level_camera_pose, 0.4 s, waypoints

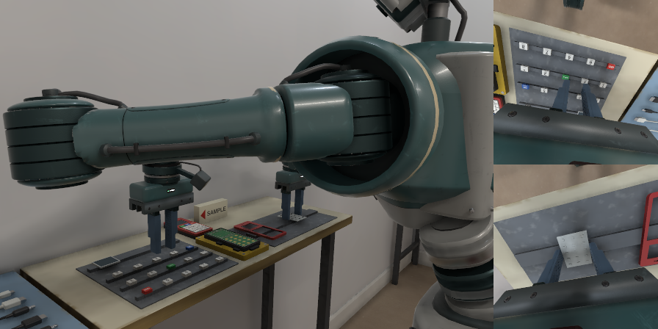R 134 315 1047, 0 100 0, -64 0 -77, 49. L -149 274 693, 0 100 1, -65 0 -76, 23. Base. Camera 341, 0 17 99, 100 -2 0
R533579512500600500436500423049 L463569423500600501435500424023 B500500500

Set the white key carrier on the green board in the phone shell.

R524572498500600500436500423045
